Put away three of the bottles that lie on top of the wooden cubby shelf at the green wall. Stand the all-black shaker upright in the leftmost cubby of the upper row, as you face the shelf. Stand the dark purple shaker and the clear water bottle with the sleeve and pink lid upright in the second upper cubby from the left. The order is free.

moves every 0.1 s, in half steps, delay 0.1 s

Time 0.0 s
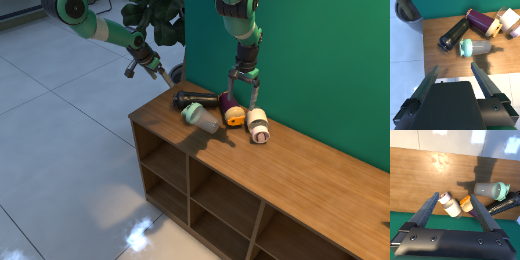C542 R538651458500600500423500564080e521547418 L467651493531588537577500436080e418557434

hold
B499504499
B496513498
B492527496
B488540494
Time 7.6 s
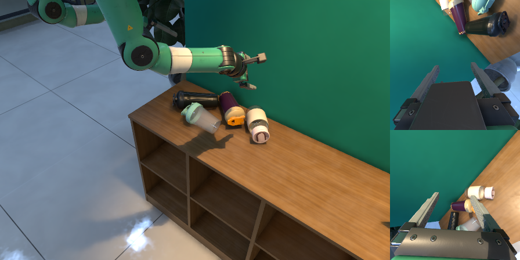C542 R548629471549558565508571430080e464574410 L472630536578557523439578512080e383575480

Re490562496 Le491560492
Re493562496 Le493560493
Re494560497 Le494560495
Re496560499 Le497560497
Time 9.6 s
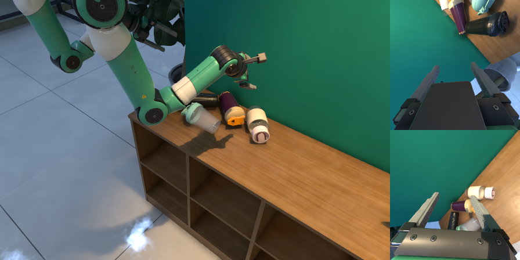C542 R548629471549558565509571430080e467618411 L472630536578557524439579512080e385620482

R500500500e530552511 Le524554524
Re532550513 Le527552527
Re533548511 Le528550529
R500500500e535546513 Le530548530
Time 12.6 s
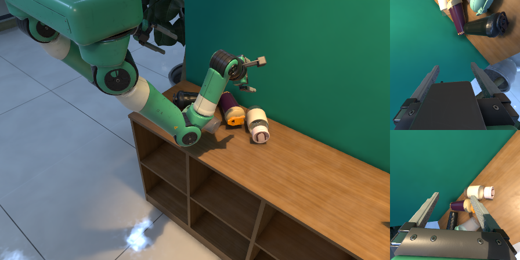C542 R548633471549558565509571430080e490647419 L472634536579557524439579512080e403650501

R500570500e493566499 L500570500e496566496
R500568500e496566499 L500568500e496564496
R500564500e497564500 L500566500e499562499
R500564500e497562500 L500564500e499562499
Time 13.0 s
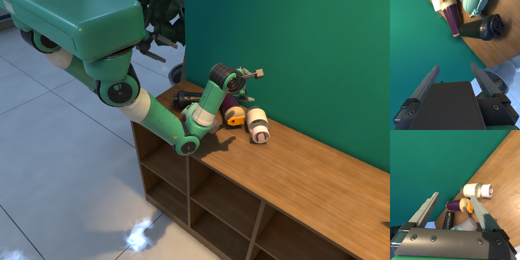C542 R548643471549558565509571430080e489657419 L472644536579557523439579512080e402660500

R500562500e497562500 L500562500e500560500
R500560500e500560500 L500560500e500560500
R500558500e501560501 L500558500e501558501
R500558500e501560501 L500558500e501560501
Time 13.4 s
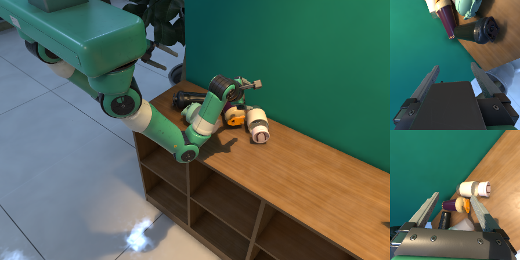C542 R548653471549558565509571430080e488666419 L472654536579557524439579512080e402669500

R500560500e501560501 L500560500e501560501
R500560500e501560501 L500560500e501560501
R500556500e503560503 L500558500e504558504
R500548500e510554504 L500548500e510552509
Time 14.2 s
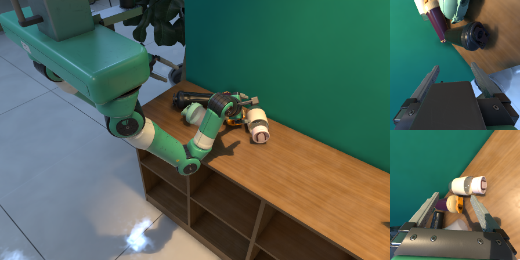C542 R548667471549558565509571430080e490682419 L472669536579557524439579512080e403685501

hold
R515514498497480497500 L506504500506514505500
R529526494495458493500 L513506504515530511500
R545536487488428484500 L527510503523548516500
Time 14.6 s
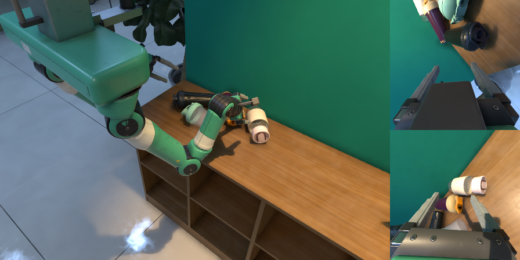C542 R549669471547559566512570430080e490682419 L472669536579558522439578514080e404685501

R553540478482408475500 L540514501529560519500
R558538472474396466500 L554522501535568521500
R559534468470392459500 L565528500541574524500
R558532469467392453500 L579538499545580528500
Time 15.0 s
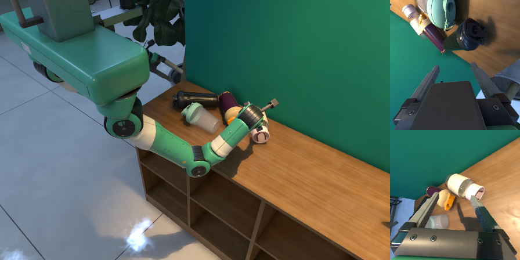C542 R557675468521562576550559437080e499677413 L478671536577564508440567543080e407681506

R554532471464394451500 L586546498550586532500
R547532475461396451500 L587552491554592536500
R539532476460402455500 L583552484555596537500
R526528478462414462500 L568546479550590535500
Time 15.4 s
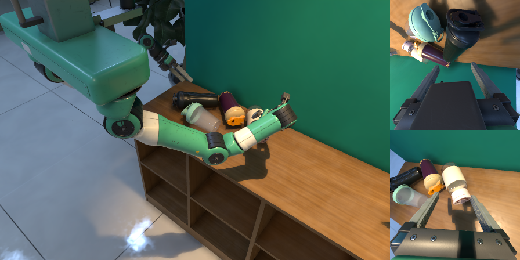C542 R565679464497573568589533468080e513661413 L491678536565576493459543580080e416672511

R515524478468430470500 L551538477541576529500
R506516484477454481500 L530524482528552520500
L514514488
hold
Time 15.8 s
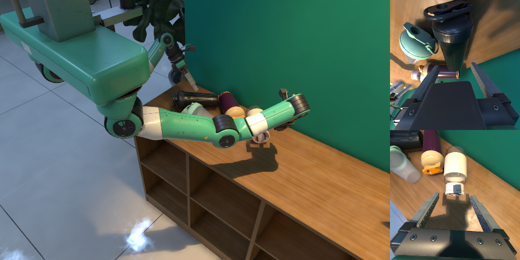C542 R568683461488584553599516498080e519647417 L499684533549586488489520597080e427662511

hold
hold
hold
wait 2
R496520513 L513520498
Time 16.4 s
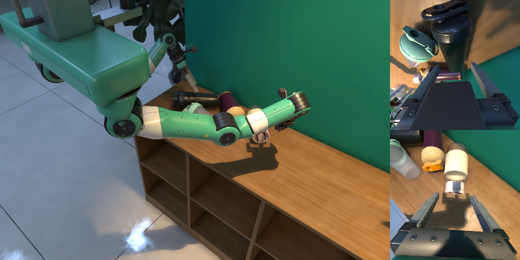C542 R568683461487585551599514500080e520645418 L499684533548587488491518598080e428661511

R494542527 L527544495
R489572547500498500500 L543574491
R487592559 L555594488
R486594560 L555596488
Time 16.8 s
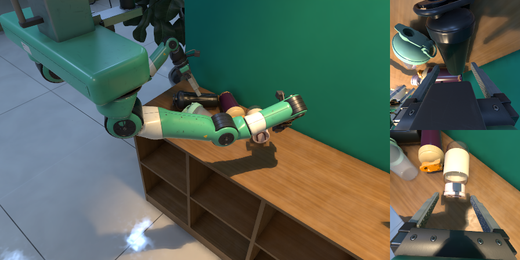C542 R567689465487585551599515501080e519647419 L503690532547587488491519598080e429661510

R488586551 L548588489501500499500
R490564540 L536568490
R494548527 L525548493
R497532519 L518532495
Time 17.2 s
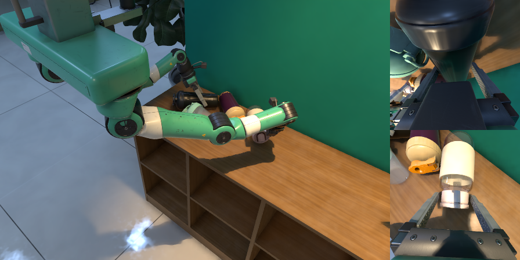C542 R565702473487585551599515501080e517649423 L510703530547587487492519598080e431661507

R499520513501500499460 L511520497501500499460
R500512508501500499460 L507512498500500500460
R499506504501500499460 L503506500500500500460
R499502501500500500460 L501504501500500500490
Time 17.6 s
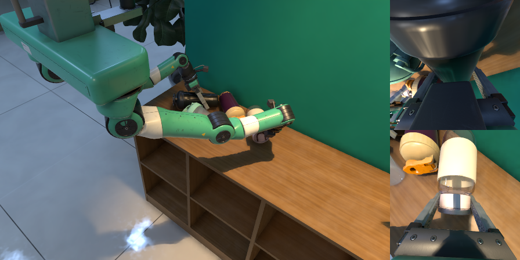C542 R565705475487585552599514502067e516650424 L512706530548587488492518598074e431660507

R500500500500500500490 L500502500500500500490
R500492500500500500490 L500492500500500500490
R500478497500500500490 L499480499
R503458494504502498500 L498460493
R505438488510506501500 L498440487
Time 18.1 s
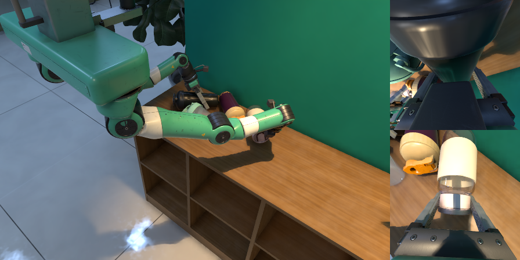C542 R564704475487585551599514501067e516650425 L512706530548587488492518598073e432660507

R506426476524520506500 L499430483496498499500
R506426464536534511500 L499430480491496498500
R503444467533532511500 L499448483491496498500
R499466477
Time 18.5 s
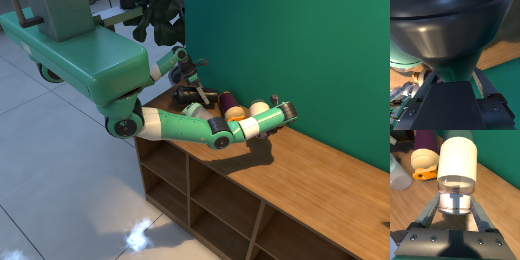C542 R566695472490580559599516495067e515654420 L512696528549586487491520598073e432659506

hold
L500494500
hold
hold
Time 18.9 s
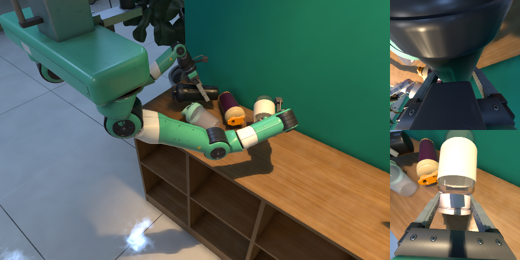C542 R565690470493574567597520488067e514659416 L512693526550586486490522597073e432659507

R500492489510510504500 L498476490491494498500
R499484477519522509500 L498450476483488495500
R497474453532538518500 L489418450469478493500
R490466431539550525500 L480398422453468492500
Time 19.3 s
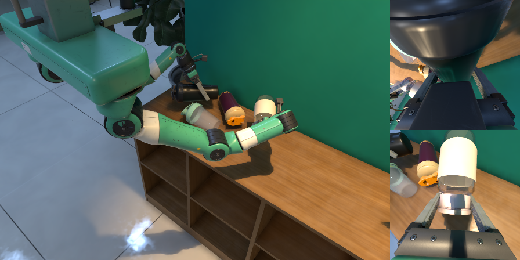C542 R566690469495572570596522485067e513661415 L511690525551585484488525596073e432659507

R478462406542560534500 L464398394442460493500
R467460385543566539500 L448410373433456493500
R453462370539570544500 L430438360430454496500
R442466360535572545500 L416466352429456497500
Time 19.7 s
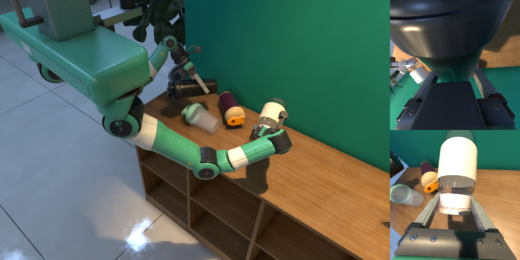C542 R564684457508557582584540465067e504672404 L508675513559577475473549583073e430664505

R430472354529574548500 L407494350429458500500
R423482353525574550500 L402516353431460504500
R417494359522576550500 L399534359432462506500
R412508368521576549500 L398548366435464508500
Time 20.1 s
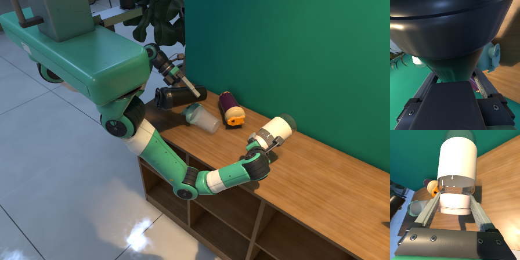C542 R555680435528547584554565446067e490683394 L495672491568564465458574553073e420678496

R411522381519578547500 L397562373434464510500
R408538394520578546500 L396572380435464511500
R408552408525578544500 L396582391435464514500
R410566420530576544500 L400592402437464515500
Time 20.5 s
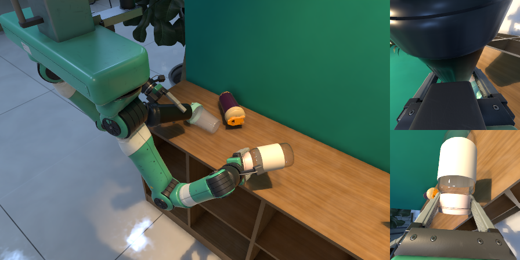C542 R542682416548549573512579440067e473691390 L481680471573554459448584517073e400692483

R414574434536572547500 L403604419436464517500
R420578445543566548500 L407616433434462518500
R430580455549558550500 L412630451434460521500
R440582464555552553500 L416642467435458524500
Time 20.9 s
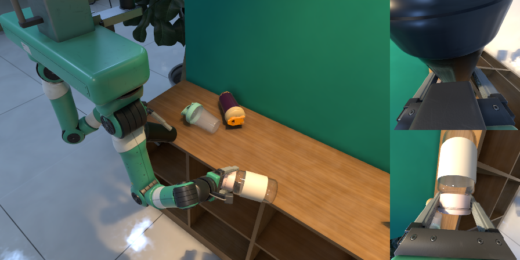C542 R529692404562550560472586457067e455696398 L467695458577546456442579479073e368696470

R454586474557550553500 L424652485435458527500
R467590483559548554500 L432658503433454528500
R484594494559548554500 L444662519435452530500
R502598504559548554500 L455664535435448533500
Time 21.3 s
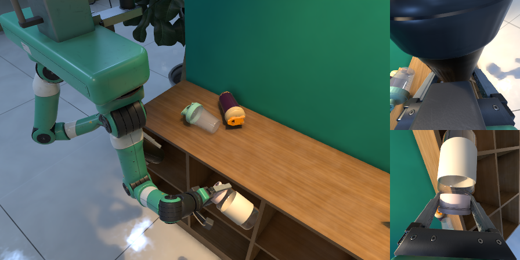C542 R521704400564551558442581493067e448696406 L455716453581540458442557442073e346689464

R521602516559548554500 L471664547436444534500
R538606527559548554500 L485660557439442534500
R556608540557548553500 L506650571445438534500
R569606549555546550500 L520636578452436532500
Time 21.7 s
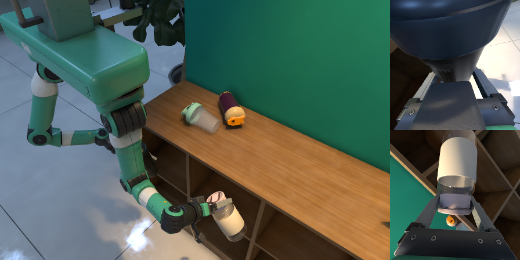C542 R522719401564551558425557532067e445696409 L450740458585540467455524414073e346689461

R569592552547540543500 L533612576460442529500
R563574550537532534500 L535586568471450522500
R542548534524522522500 L526554548482466514500
R525526520 L515530528
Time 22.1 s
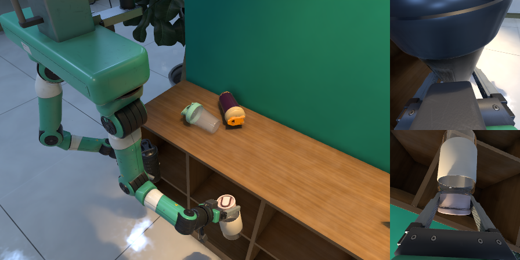C542 R532733409564551558424526560067e445696407 L454759470587546483482497402073e355692464

hold
hold
hold
hold
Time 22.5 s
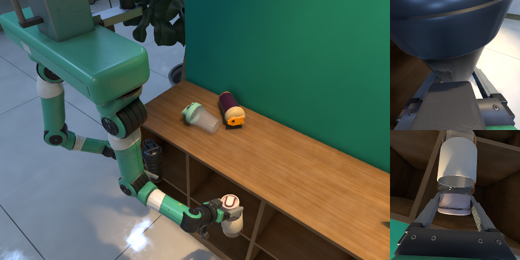C542 R535737411564551557427519565067e445696407 L455763473587549488491493401073e357693466

hold
hold
R501498499
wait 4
R518512513507504507500 L515512522497490503500
R535526530515510514500 L532524545495478506500
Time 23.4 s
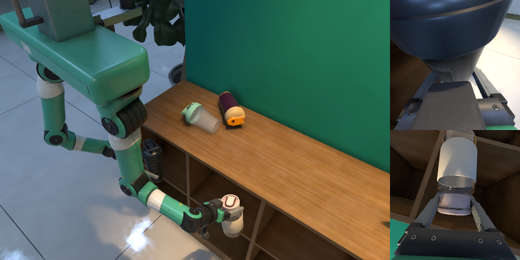C542 R535737411564551557427519565067e445696407 L455763473587549488491493401073e357693466

R559542557522516520500 L557534585500470508500
R577552579524520524500 L577540614507466510500
R585552602519516520500 L588542635514472508500
R584550615 L591542638517478508500
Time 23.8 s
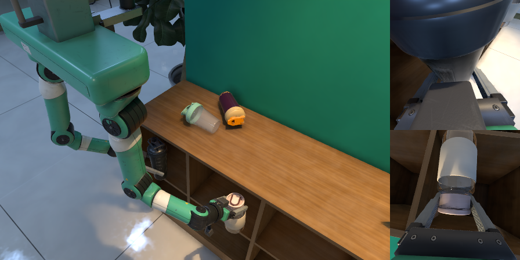C542 R542742417563551558430507571067e449696404 L462766482586551498503492400073e365695468

R574542611 L576540613
R561536596 L554538580
R541532568 L530534544
R524530541 L514526521
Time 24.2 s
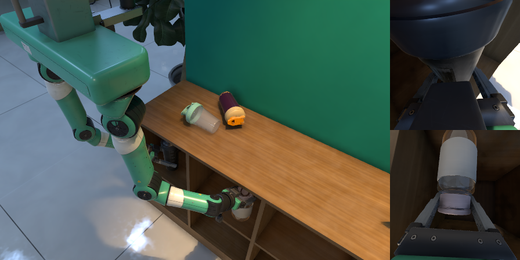C542 R554749434563552558432500574067e458696403 L474772501584553509512499401073e383696476

R512526519 L506518508
R506522508 L502512504
R502516504 L501508501
R500512503 L500506500
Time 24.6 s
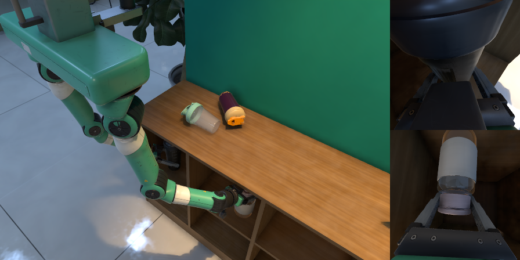C542 R557753439563552558433500574067e463695404 L475776503584554510512500401073e390694480

hold
hold
hold
hold
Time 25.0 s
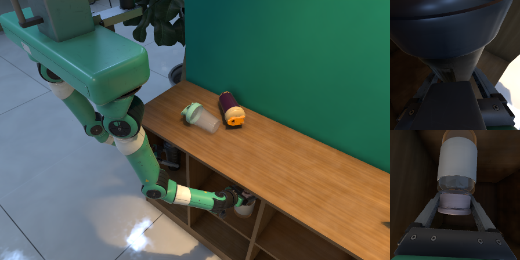C542 R557754439563552558432500574067e464695404 L475777503584554510512500401073e391694480

R500500500
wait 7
R500500500500500500514 L500502500500500500514
hold
hold
hold
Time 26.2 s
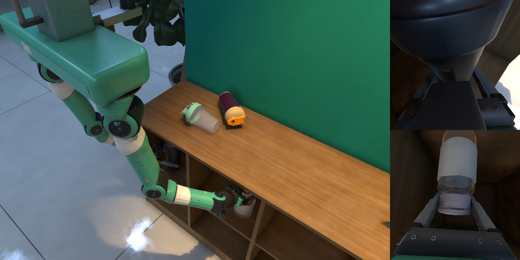C542 R557754439563552558432500574075e464695404 L475777503584554510512500401080e392694480

hold
R493500493 L494498500
R484498482 L483498498
R465494468 L466498496
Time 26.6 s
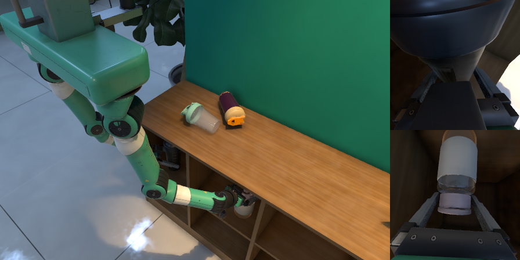C542 R557754439563552558432500574080e464695404 L475777503584554510512500401080e392694481

R448490453 L444498492
R426476435 L417496489
R409460419 L390494486
R399442412493494493500 L372492486
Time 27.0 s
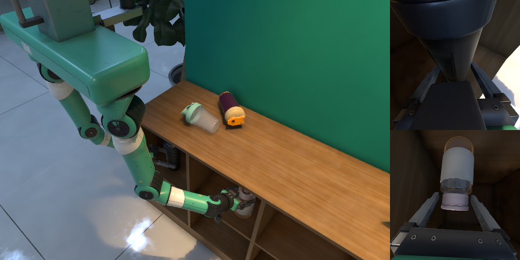C542 R551753433563552558432500574080e457696403 L469776502584554510512500401080e384696477

R396428412481484482500 L362490485
R405420423466472469500 L371490484
R421416438453462457500 L386492485
R437418453444454449500 L406494487
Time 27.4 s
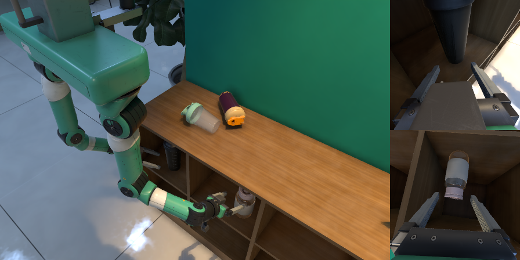C542 R536743420563552558429509570080e443696407 L449775500584554510512500401080e371696466

R449422467438450446500 L420496489
R459422479440448445500 L432496492
R467422489440446445500 L440496491
R473418500444442446500 L452496494
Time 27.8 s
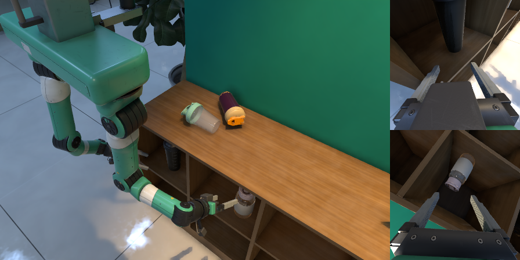C542 R527731413563552557423546543080e439695411 L436774498584554510512500401080e372694456

R478416509450436446500 L462498495
R482412519457430447500 L474498498
R487410529462428446500
R492410539467426448500
